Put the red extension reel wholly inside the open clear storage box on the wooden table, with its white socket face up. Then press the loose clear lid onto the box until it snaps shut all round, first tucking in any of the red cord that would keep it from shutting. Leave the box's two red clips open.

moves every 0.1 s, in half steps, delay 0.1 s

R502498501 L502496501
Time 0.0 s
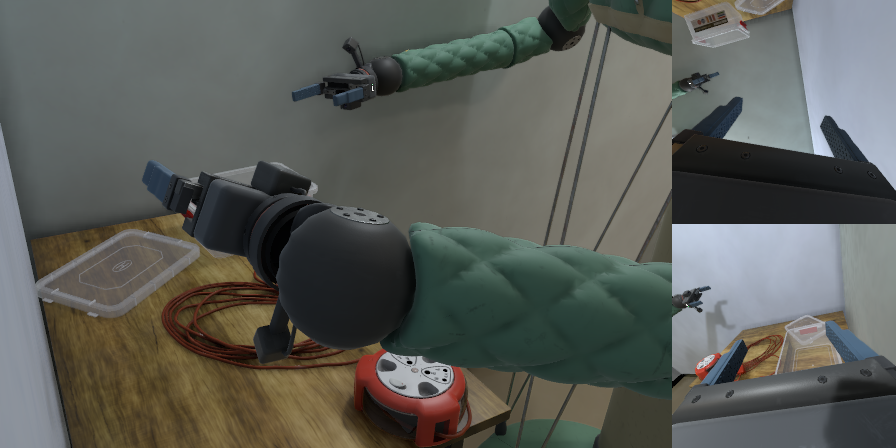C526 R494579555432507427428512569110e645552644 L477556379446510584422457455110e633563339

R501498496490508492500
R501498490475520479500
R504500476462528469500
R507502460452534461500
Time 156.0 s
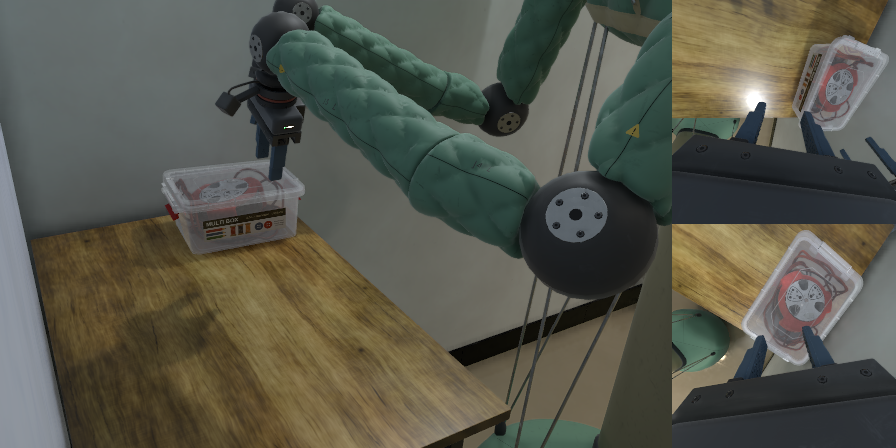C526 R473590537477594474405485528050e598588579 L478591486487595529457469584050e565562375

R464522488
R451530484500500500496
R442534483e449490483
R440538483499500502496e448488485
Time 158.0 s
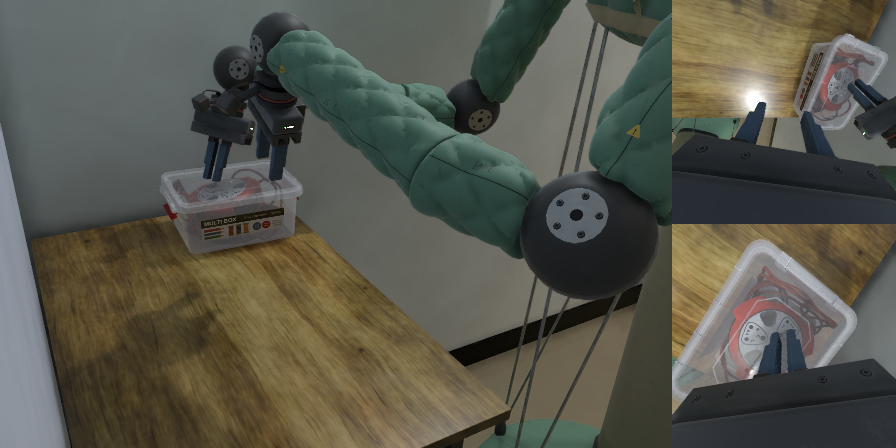C526 R445615530478594475405485527010e580584569 L479591486487595529457469584050e565562375

hold
R503500499500500500497
hold
hold
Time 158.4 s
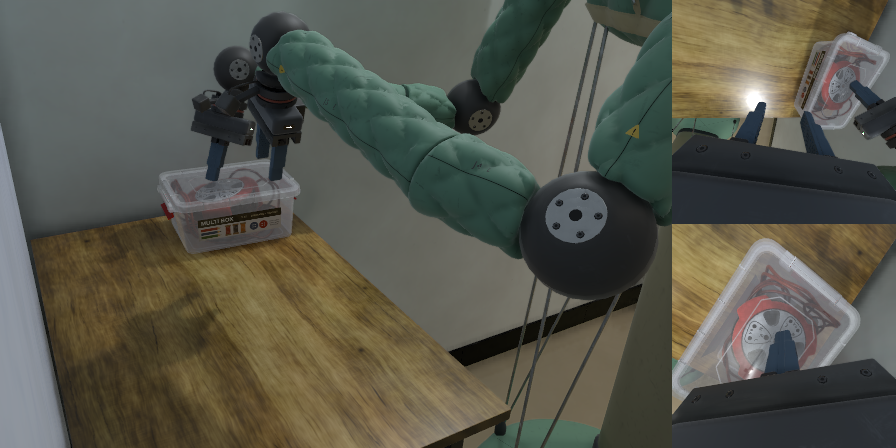C526 R445615530477594474405485527000e580584569 L479591486487595529457469584050e565562375

R502500501
R502502501
R502504501
R503506499
R503508499
hold
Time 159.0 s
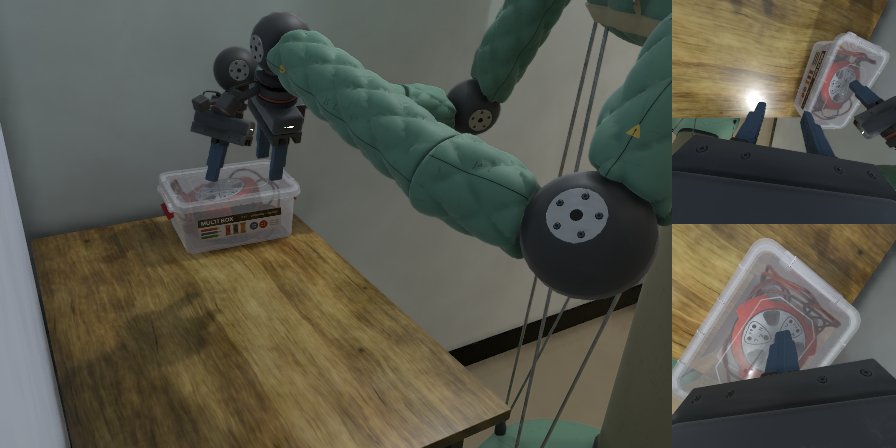C526 R445615530477594474405484527000e580584569 L479591486487595529457469584050e565562375

R502510501
R502512501
hold
hold
hold
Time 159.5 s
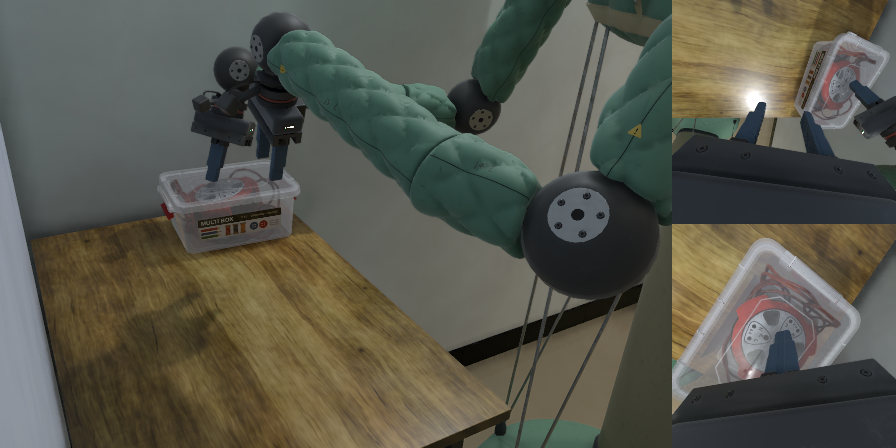C526 R445615530477594474405484527000e580584569 L479591486487595529457469584050e565562375

R503510499
R503508499
R503506499
R502504501
R502502501
R502500501
R503496499
R503490499
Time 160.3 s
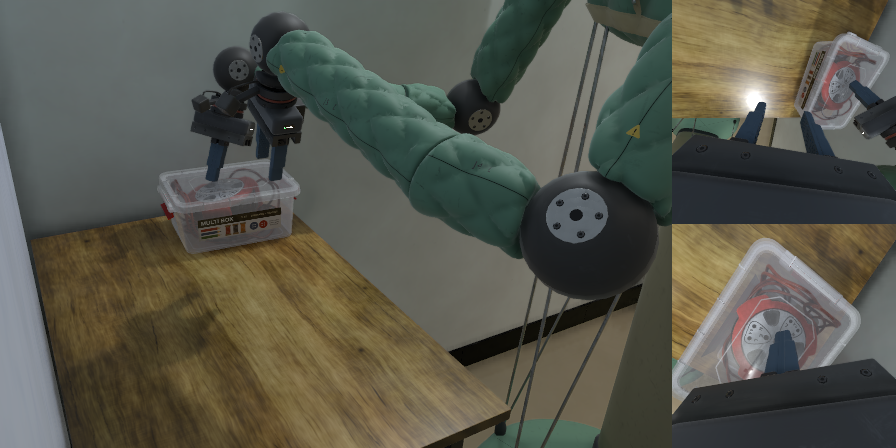C526 R445615530478594474405485527000e580584569 L479591486487595529457469584050e565562375

R503472499e484492505
R502454501500500500510
R504444501500500500506
R510442501500500500517
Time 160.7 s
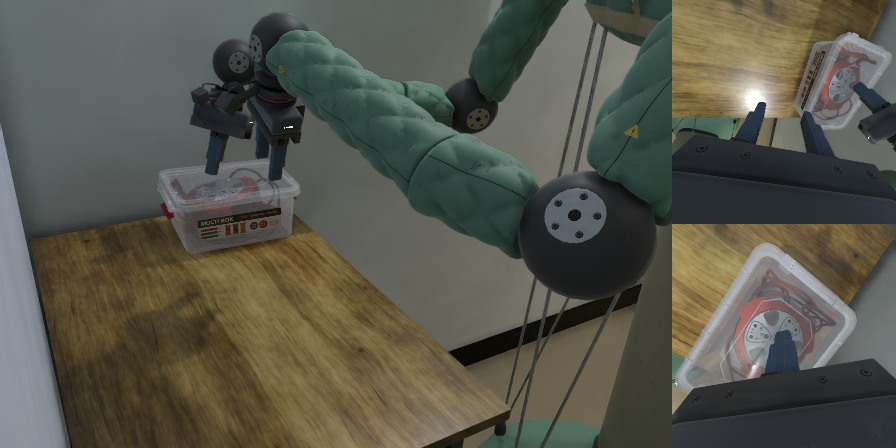C526 R445609530478594474405485527000e579583570 L478591486487595529457469584050e565562375

R521442507
R531442514500500500526
R541446518
R544448519500500500509
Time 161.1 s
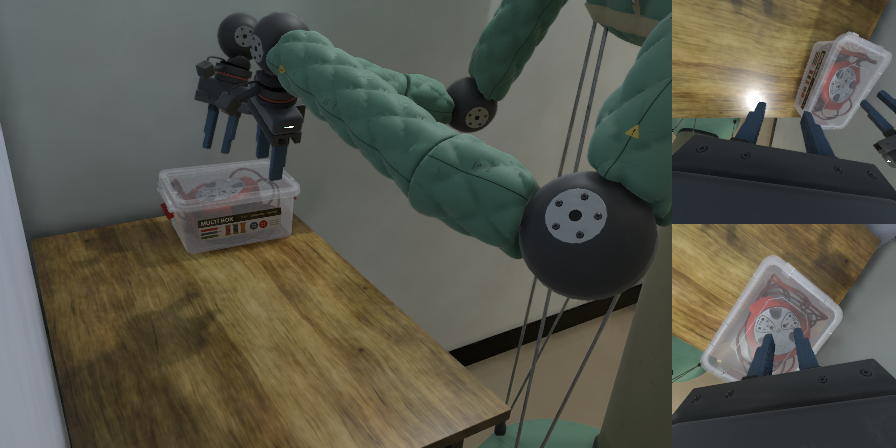C526 R450597532477594474405485527037e581584573 L479591486487595529457469584050e565562375

R535460516e507500517
R526472511e501498515
R513484504
hold
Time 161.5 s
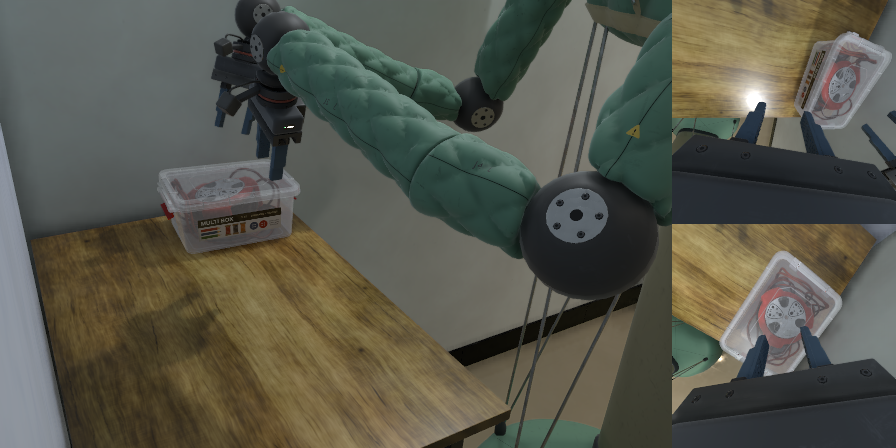C526 R456590535477594474405485527045e584584576 L479591486487595529457469584050e565562375

hold
R503498499
hold
hold
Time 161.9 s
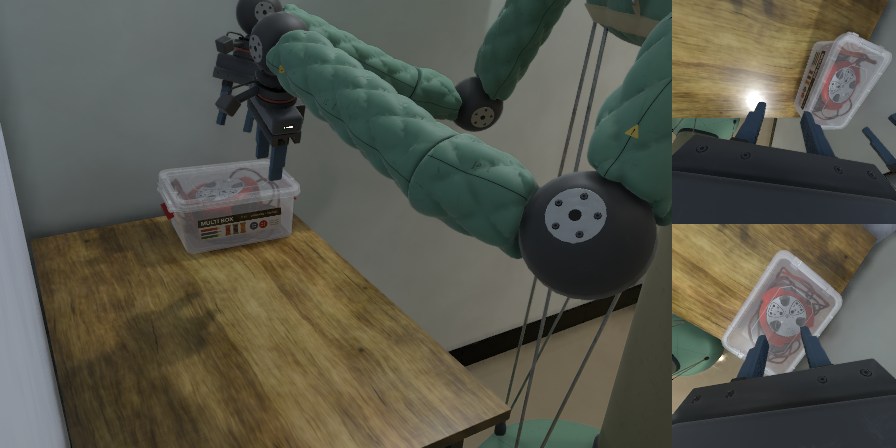C526 R456590536478594474405485527045e584584576 L479591486487595529457469584050e565562375

hold
R503496499
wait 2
L498502508
L492508516500500500494
L483518532
